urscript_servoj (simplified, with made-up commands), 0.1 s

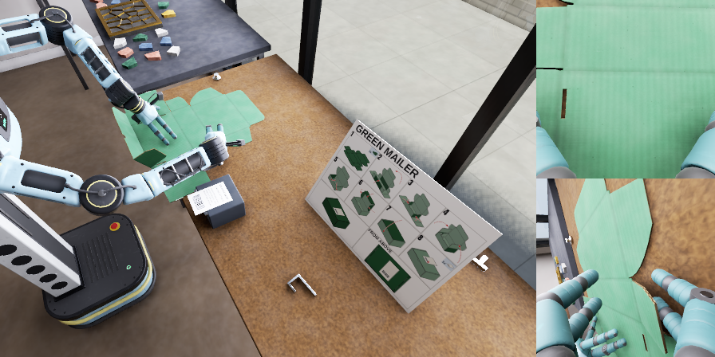R joints 52 31 -47 53 102 -62 107, 642 -167 830, 30 73 -62, -22 -58 -79, 57, tips 19 -37 131, 19 36 131, -19 38 131, -19 -37 131. L joints 85 23 -113 98 -127 63 1, 516 52 784, 44 -1 -90, 0 -100 1, 112, tips 18 95 113, 19 -94 113, -19 -97 110, -19 95 112. Torso joints 654. Base. Camera 398 -933 1629, 31 53 -79, 86 -51 -1
right: servoj([0.9110, 0.5453, -0.8269, 0.9193, 1.7721, -1.0763, 1.8691])
right: rq_move(124)
right: set_thumb([0.019, -0.037, 0.131])
right: set_index([0.019, 0.036, 0.131])
right: set_middle([-0.019, 0.038, 0.131])
right: set_ring([-0.019, -0.037, 0.131])
left: servoj([1.4876, 0.3971, -1.9760, 1.7037, -2.2198, 1.0910, 0.0087])
left: rq_move(0)
left: set_thumb([0.018, 0.095, 0.113])
left: set_index([0.019, -0.094, 0.113])
left: set_middle([-0.019, -0.097, 0.110])
left: set_ring([-0.019, 0.095, 0.112])
set_torso([0.654])
set_base([0.000, 0.000, 0.0000])

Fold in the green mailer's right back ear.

right: servoj([0.9372, 0.6029, -0.9312, 1.0695, 1.6918, -0.9965, 1.9093])
right: rq_move(123)
right: set_thumb([0.019, -0.038, 0.131])
right: set_index([0.019, 0.037, 0.131])
right: set_middle([-0.019, 0.037, 0.131])
left: servoj([1.4663, 0.3863, -1.9899, 1.6807, -2.2392, 1.0775, 0.0169])
left: set_thumb([0.018, 0.094, 0.113])
left: set_index([0.019, -0.095, 0.113])
left: set_middle([-0.019, -0.094, 0.113])
left: set_ring([-0.019, 0.094, 0.113])
set_torso([0.653])
